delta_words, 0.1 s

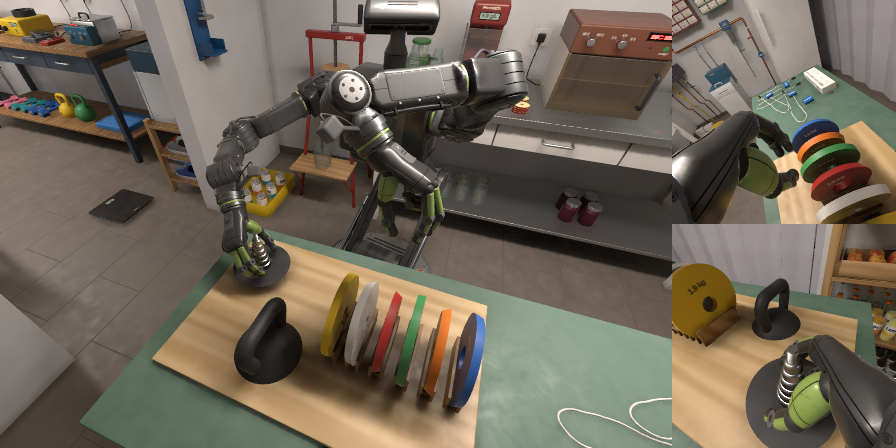R -169 580 518, 59 79 -15, -25 0 -97, 63, tips 14 7 124, 23 86 126, 6 86 125, -10 41 64, -22 39 59. L 108 359 378, 3 96 -29, -92 14 36, 23, tips 15 -27 124, 24 -65 126, 6 -66 125, -10 -40 66, -22 -39 60. Base. Camera 637, -1 67 74, 100 1 0

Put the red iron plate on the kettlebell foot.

R right 0 close 1t500501500i500499499m500500500r500500502l501500501 L right 0 close 5t500498500i500501500m500501500r500499500l500500500 B500500500
